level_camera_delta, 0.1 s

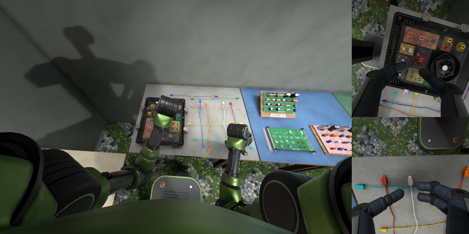R 356 743 240, 0 100 0, -100 0 -1, 22, tips 0 -20 130, 12 19 131, -12 19 131. L -79 609 352, -18 98 -2, -10 0 100, 33, tips 0 26 145, 12 -16 146, -12 -31 146. Base. Camera 792, 0 85 52, 100 0 0

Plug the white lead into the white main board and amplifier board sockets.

R500501501500500500499t500500500i500500500m500500500 L500500500500500500499t500500500i500499500m500500500 B500500500
